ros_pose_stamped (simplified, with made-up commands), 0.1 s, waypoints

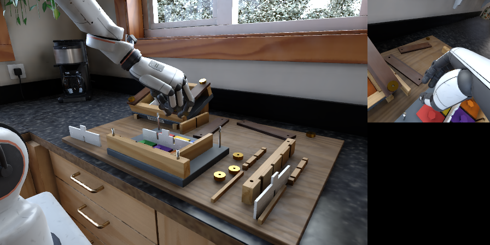R 568 166 118, 33 15 -93, 52 -85 5, 22, tips 21 45 177, 34 88 178, 9 88 177, -14 57 94, -30 55 85. Base. Camera 76 -392 334, 65 68 -33, 72 -70 -3
pose: {position: {x: 0.5679, y: 0.1655, z: 0.1175}, orientation: {x: -0.946, y: -0.270, z: -0.180, w: 0.026}}
gripper: {position: 0.0219}
thumb: {thumb_x: 0.0211, thumb_y: 0.0448, thumb_z: 0.1770}
index: {index_x: 0.0336, index_y: 0.0879, index_z: 0.1776}
middle: {middle_x: 0.0091, middle_y: 0.0881, middle_z: 0.1774}
ring: {ring_x: -0.0138, ring_y: 0.0572, ring_z: 0.0941}
little: {little_x: -0.0300, little_y: 0.0553, little_z: 0.0845}
base: {forward: 0.0000, left: 0.0000, turn_left: 0.000}

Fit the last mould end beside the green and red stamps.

pose: {position: {x: 0.5773, y: 0.1707, z: 0.1201}, orientation: {x: -0.958, y: -0.198, z: -0.205, w: 0.020}}
gripper: {position: 0.0220}
thumb: {thumb_x: 0.0212, thumb_y: 0.0448, thumb_z: 0.1770}
ring: {ring_x: -0.0139, ring_y: 0.0573, ring_z: 0.0943}
little: {little_x: -0.0304, little_y: 0.0552, little_z: 0.0849}
base: {forward: 0.0006, left: 0.0006, turn_left: 0.000}
